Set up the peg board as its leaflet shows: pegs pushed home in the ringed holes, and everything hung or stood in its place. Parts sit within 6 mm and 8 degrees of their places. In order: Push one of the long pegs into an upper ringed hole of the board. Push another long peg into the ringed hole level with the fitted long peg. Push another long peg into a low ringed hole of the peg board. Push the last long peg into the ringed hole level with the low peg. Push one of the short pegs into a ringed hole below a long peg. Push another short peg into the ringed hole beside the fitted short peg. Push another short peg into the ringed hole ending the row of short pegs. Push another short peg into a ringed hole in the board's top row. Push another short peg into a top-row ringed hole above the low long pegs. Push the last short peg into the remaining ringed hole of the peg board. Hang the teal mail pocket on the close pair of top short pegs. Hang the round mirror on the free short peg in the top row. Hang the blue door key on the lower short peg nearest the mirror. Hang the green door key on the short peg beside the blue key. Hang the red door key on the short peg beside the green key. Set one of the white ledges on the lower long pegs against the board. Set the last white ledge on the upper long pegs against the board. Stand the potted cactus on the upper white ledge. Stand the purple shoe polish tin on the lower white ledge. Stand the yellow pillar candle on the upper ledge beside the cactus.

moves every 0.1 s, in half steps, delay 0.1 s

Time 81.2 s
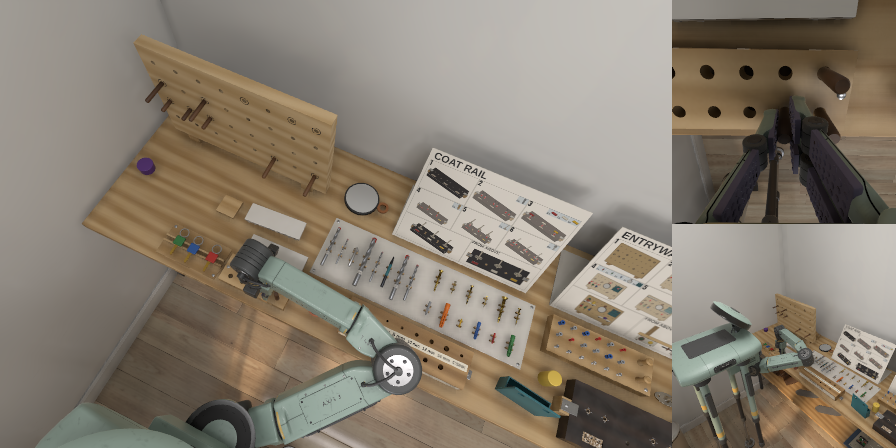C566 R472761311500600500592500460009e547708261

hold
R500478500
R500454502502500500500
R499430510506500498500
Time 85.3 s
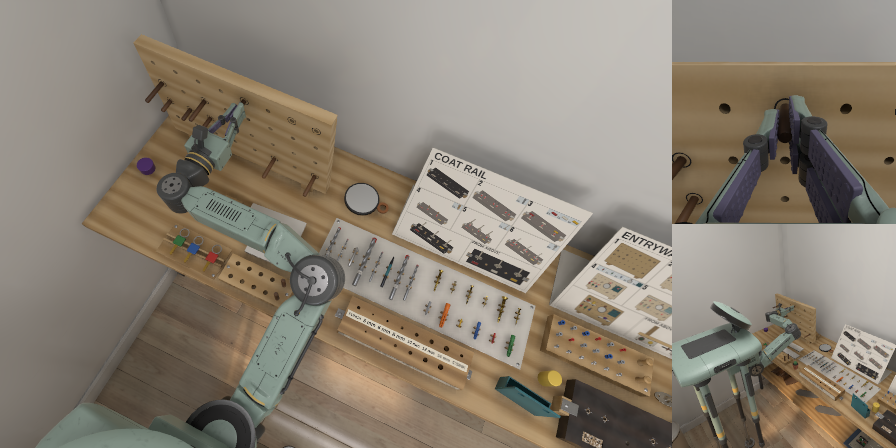C566 R455695404540500591591500460008e507690299

R507500520
R505500512
hold
hold
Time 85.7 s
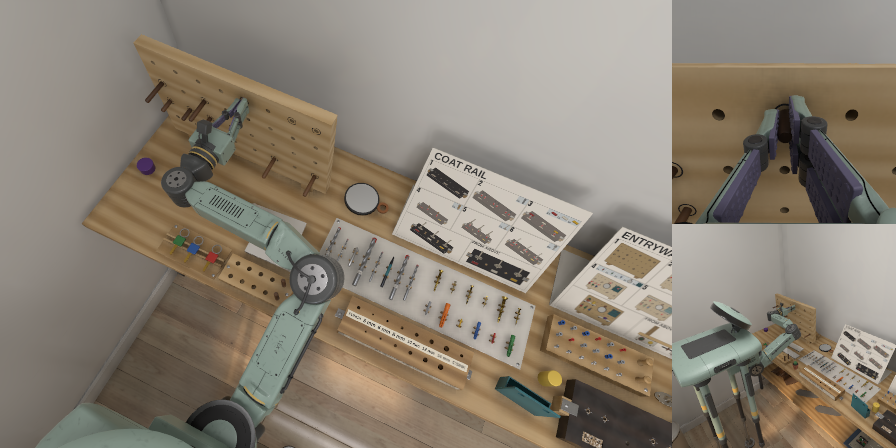C566 R456695406540500591591500460008e506691300

R500500504500500500517
hold
hold
hold
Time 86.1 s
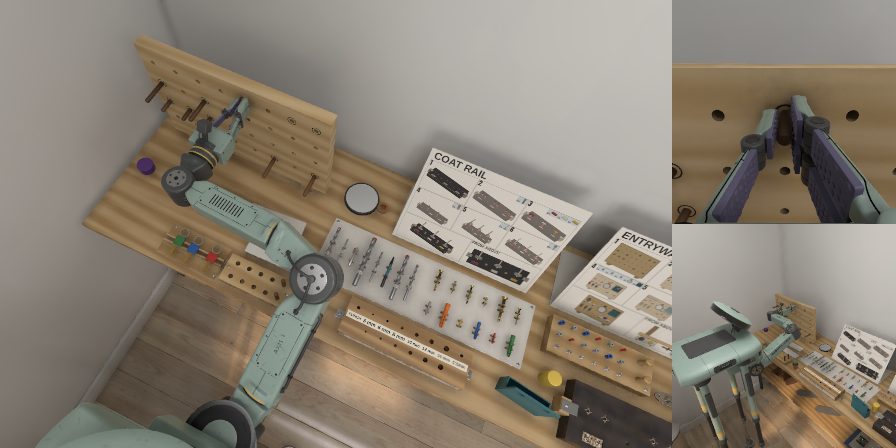C566 R456695407541500591591500459019e506691300

R500500500
hold
R497500490
R490500473
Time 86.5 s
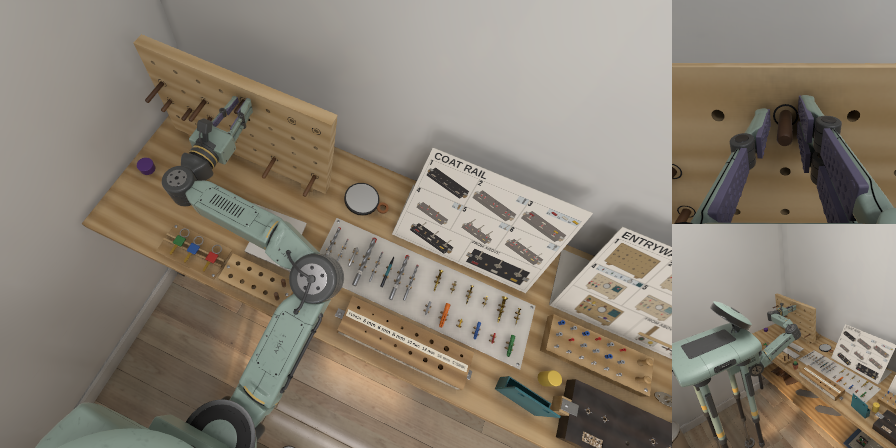C566 R456695406540500591591500460025e506691300

R481500451498500500500e503484490
R477504431496500502500e505480486
R485516421488500505500
R501530420477500510500
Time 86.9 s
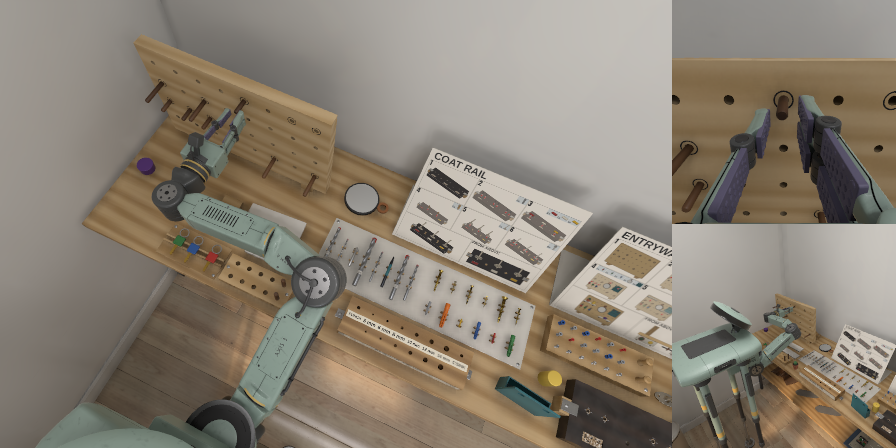C566 R452697393540504592592500460025e509688297

R519540429469502514500
R528546434465502514500
R530546438465502514500
R530546438465500514500
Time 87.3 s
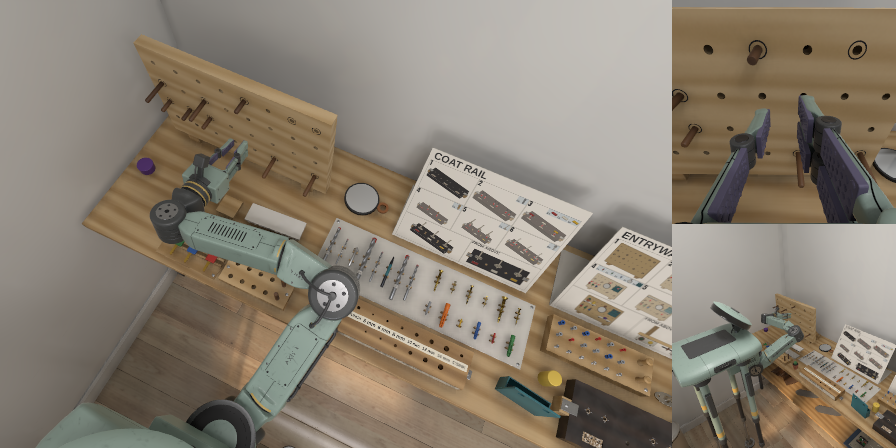C566 R457706378538529588592500460025e517690292

R530546440465500516500
R530546440465502516500
R528546440465502514500
R528546438463500515500
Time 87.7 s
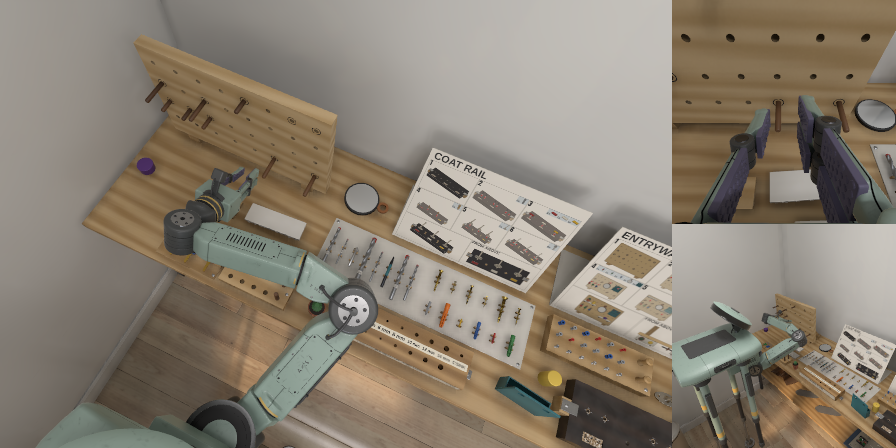C566 R463715365534553577591501460025e526695286

R530546438463500515500
R530546438465500514500e536520469
R528544438465500514500e535500458
R530546436463502517500e533502456
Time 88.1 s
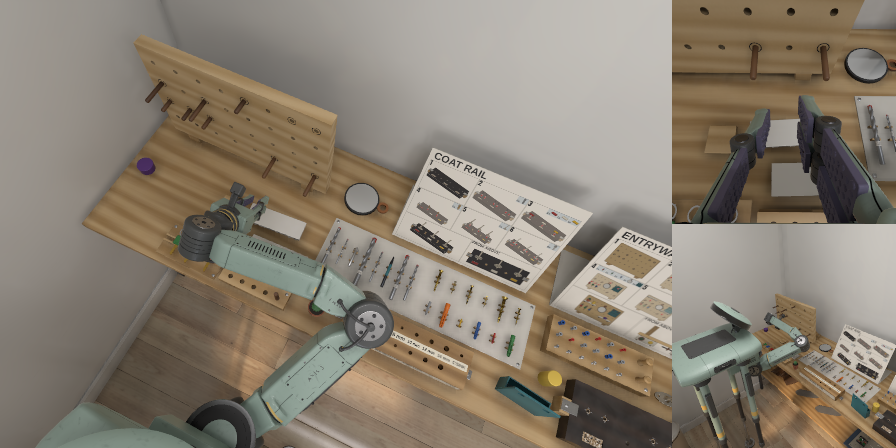C566 R469725352527574562592500460025e533698280

R530544436463502517500e531504456
R528544438465500514500e531498452
R528544438465500514500e531508456
R530544436463500517500e529520460
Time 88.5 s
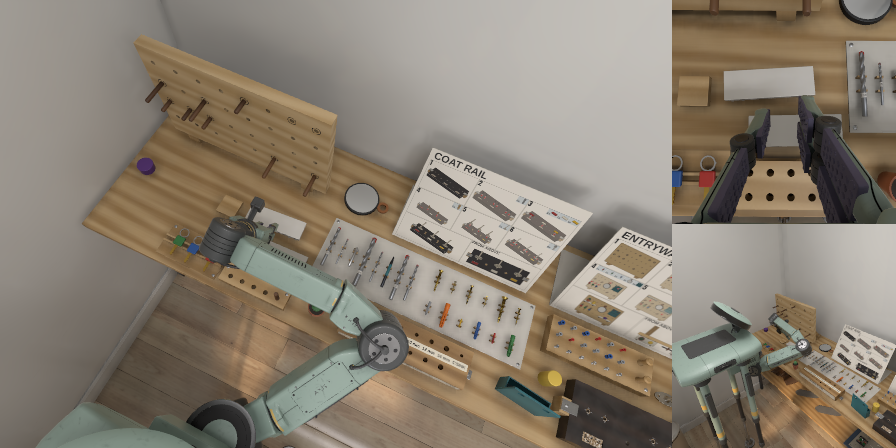C566 R474734339518589541591500459025e540699270

R530544438463500517500e527510454
R530544436463500515500e525508454
R526540440467500514500e522518462
R524538444469500514500e517508461
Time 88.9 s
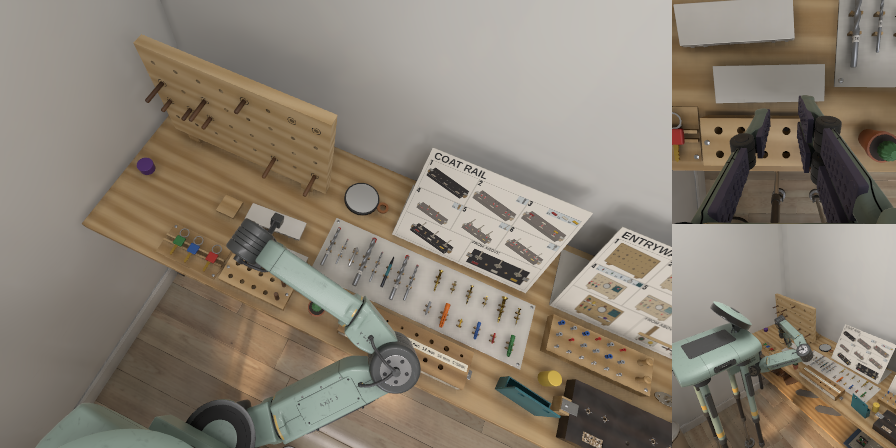C566 R480743325507598517591500460025e545702261

R523534450473500512500e513498461
R519526459477500510500e510502471
R512518473484500505500e507510487
R505508488492500503500e504506496
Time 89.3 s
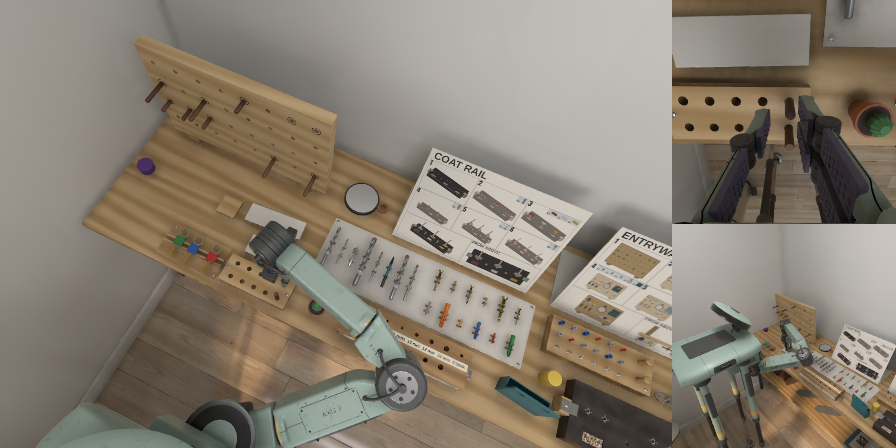C566 R484749317500600501591500460025e548703254

hold
hold
hold
R502514502
R502526502
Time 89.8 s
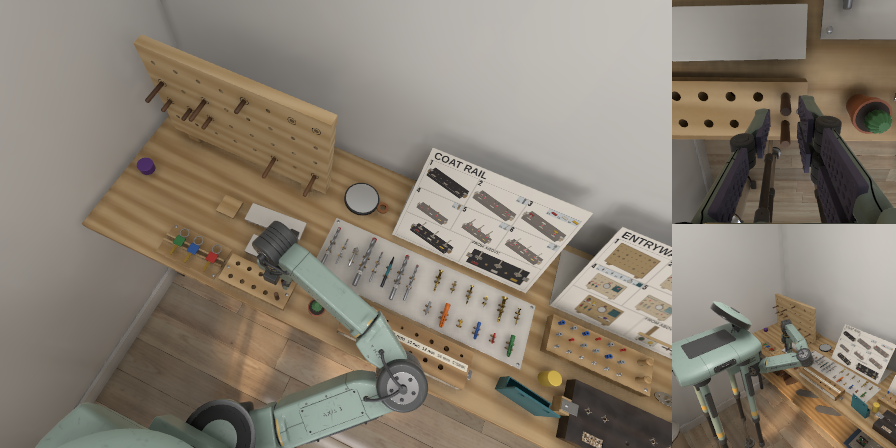C566 R484749316500600500591500460025e548704254

R502540500
R502544500500500498500
R500544498
R498532500
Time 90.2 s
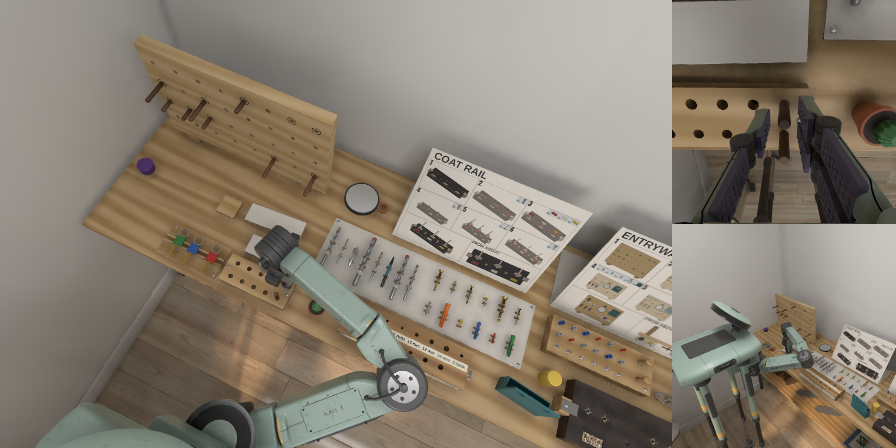C566 R485758317500600500591499460025e549707254

R500518500
hold
hold
R500498500500500500474
